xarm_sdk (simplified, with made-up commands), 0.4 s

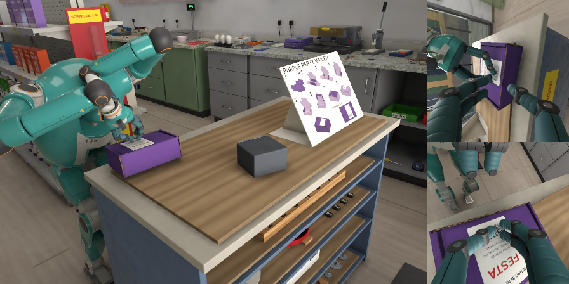R 473 -61 104, -26 54 -80, 47 79 38, 5, tips 0 -12 145, 12 11 146, -12 10 147. L 378 -54 140, 81 -13 -57, -56 8 -82, 32, tips 0 26 146, 12 -24 146, -12 -24 146. Base. Camera 1350 -627 513, -62 68 -41, 75 66 -5
right.set_servo_cartesian([473.2, -61.5, 103.8, 154.4, -27.5, 161.6])
right.set_gripper_position(34)
right.move_thumb(0.0, -11.5, 145.3)
right.move_index(11.5, 10.8, 146.4)
right.move_middle(-11.5, 10.3, 146.8)
left.set_servo_cartesian([378.5, -54.5, 139.7, -124.7, -0.2, -98.9])
left.set_gripper_position(217)
left.move_thumb(0.0, 25.5, 145.6)
left.move_index(11.5, -23.5, 146.2)
left.move_middle(-11.5, -24.0, 146.3)
base.move(0.0, 0.0, 0.0)

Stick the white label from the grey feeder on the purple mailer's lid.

right.set_servo_cartesian([489.3, -62.1, 99.7, 154.5, -27.5, 161.6])
right.set_gripper_position(61)
right.move_thumb(0.0, -16.1, 147.3)
right.move_index(11.5, 11.0, 146.5)
right.move_middle(-11.5, 10.4, 146.9)
left.set_servo_cartesian([379.1, -54.2, 147.3, -125.0, -0.6, -98.9])
left.set_gripper_position(506)
left.move_thumb(0.0, 50.7, 145.6)
left.move_index(11.5, -49.4, 146.3)
left.move_middle(-11.5, -49.9, 146.4)
base.move(-0.1, 0.0, 0.0)
